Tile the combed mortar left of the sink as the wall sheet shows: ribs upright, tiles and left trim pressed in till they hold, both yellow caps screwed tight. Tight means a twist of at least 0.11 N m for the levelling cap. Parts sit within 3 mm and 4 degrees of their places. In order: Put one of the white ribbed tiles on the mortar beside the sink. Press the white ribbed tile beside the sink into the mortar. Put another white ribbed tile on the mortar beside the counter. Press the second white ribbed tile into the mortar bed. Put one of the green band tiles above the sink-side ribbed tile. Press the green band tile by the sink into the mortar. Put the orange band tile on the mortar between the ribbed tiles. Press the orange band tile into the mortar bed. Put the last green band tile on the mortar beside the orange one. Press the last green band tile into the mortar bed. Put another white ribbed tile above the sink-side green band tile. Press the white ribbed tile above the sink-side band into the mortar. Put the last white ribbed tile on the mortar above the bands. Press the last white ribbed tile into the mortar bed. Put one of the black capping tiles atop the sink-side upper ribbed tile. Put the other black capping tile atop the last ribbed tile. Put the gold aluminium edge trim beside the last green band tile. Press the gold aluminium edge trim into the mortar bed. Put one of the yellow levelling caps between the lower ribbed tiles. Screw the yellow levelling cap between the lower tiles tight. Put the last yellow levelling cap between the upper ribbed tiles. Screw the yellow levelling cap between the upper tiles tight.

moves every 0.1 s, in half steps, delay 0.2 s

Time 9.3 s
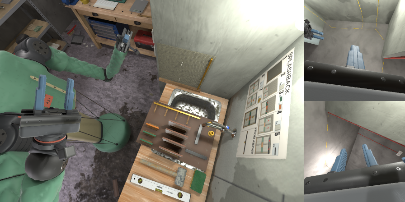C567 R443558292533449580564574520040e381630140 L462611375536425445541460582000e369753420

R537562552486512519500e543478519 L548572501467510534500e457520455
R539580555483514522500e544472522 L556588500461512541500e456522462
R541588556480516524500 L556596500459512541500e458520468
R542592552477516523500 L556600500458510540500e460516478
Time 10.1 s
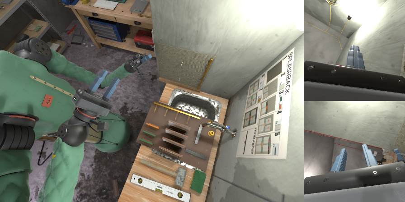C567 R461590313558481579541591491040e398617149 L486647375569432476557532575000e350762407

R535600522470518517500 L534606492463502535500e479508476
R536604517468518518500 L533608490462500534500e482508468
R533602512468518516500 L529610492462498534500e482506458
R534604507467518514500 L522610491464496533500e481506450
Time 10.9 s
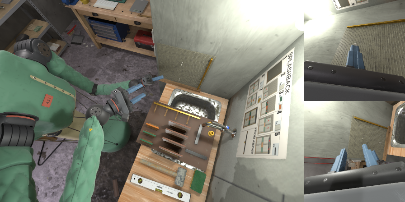C567 R478637320576529558511582444040e418606165 L501696371595470507526589537000e336766391

R542600486460520513500e556478565 L506614484466492532500
R542598482458520514500 L503606486468490531500
R543592477458520514500 L501588487474492526500e502494449
R545592474456520514500 L499568487480494519500e508496483
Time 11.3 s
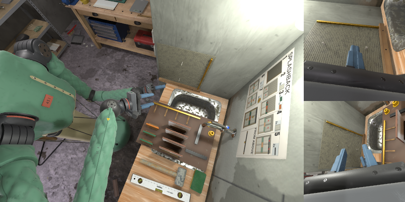C567 R488660317579551534494562422040e430602178 L503722367599497517501599512000e331766376

R548588471455520513500 L497532497489496511500e512500503
R550590470454522513500
R546588470457520512500
R544588470463516509500 L498496501
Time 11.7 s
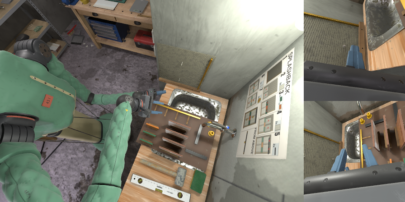C567 R498681311576565503476533409040e441599194 L504737364597514521487599497000e331766370

R543588473473512507500e541534561
R540584476483510505500e534540549
R532572482490506502500
R520552491e515554509
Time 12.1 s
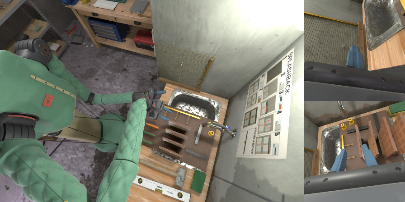C567 R509701304570567476464505407040e451603209 L504737364597514521486599497000e331766370

R507524497498500501500e507540501
Re503518503
hold
hold
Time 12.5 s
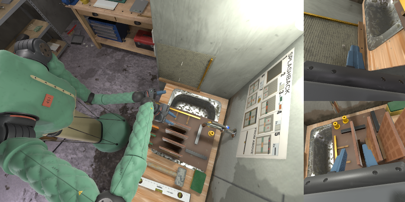C567 R515714301568567471461500408040e454611212 L504737364597514521486599497000e330765370

hold
hold
R497496503 L496496502
hold
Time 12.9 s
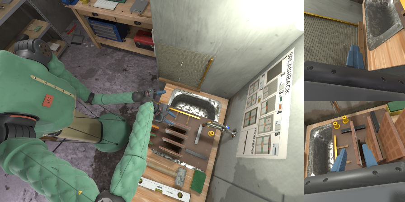C567 R514713301568567471461499408040e454611212 L504737364597514521486599497000e331766371

L497496503
hold
R496496502
hold
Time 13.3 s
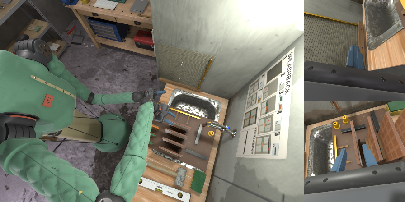C567 R514713301568567471461500408040e454611212 L504736364597514521486599497000e331766371

R508510494
R527528486
R535536481
R535532481e503540497
R530530485e500560485
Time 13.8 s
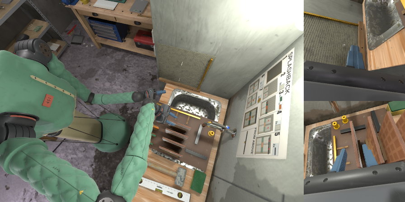C567 R517717300568567471461500408040e454613212 L504736365597514521486599497000e331766371

R524524490e501554491
R515512494 Le511498500
hold
hold
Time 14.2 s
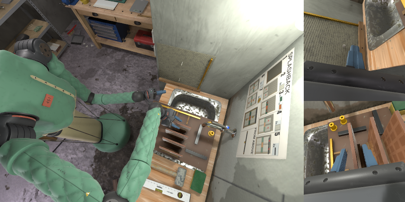C567 R525724296568567471461499408040e454622209 L504736364597514521486599497000e331766371

R495500504500500500460
hold
R500498500
hold
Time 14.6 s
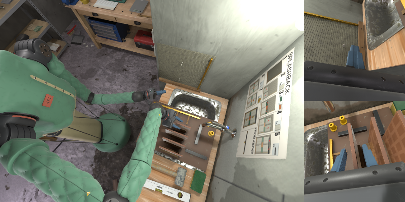C567 R525725296568567471461500408040e454623209 L504736365597514521486599497000e330766371

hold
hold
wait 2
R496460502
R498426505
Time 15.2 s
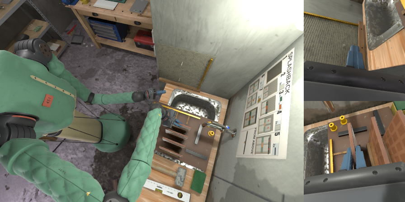C567 R526725296568567471461500408009e454623209 L504736365597514521486599497000e331766371

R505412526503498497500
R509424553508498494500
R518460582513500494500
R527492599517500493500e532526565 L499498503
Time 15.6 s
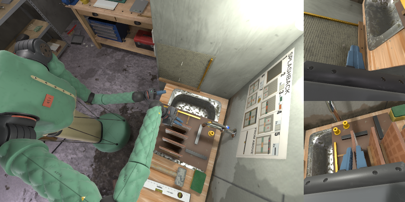C567 R526713298569567472462501408011e453617207 L504736364597514521486599497000e330766371

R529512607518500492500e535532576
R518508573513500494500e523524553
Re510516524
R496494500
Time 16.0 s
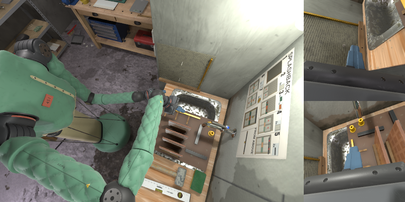C567 R532710317572566480462513408000e458619219 L504736365597514521486599497000e331766371

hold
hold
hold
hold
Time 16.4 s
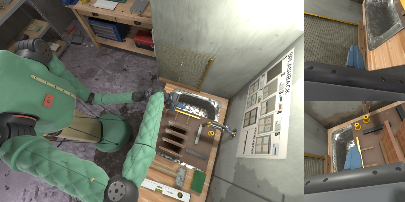C567 R532710321573566482462516409000e459620221 L504736364597514521486599497000e330766370

R475502476494500502540 L499498503
R448504448489500505500
R432506433485500506500
R430506432483500507500
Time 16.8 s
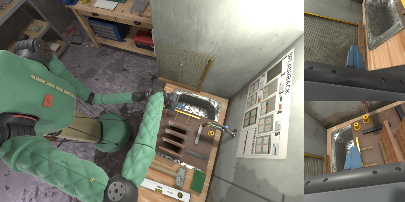C567 R531710319572566481462514409000e458620220 L504737365597514521486599497000e331766371

R440508441485500506500e486492473
R453506457489500505500
R474502481
hold
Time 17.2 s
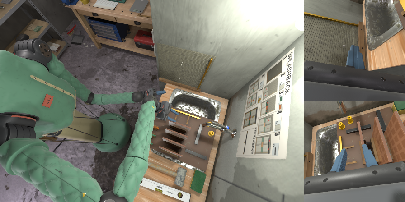C567 R517712304569567474462503407040e454617210 L503736364597514521486599497000e331766371

hold
hold
R496496500
hold
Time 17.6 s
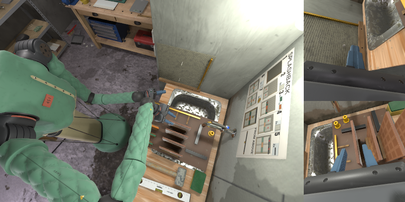C567 R514713301569567472462500407040e453617208 L504736365597514521486599497000e331766371

hold
R496496502
hold
hold
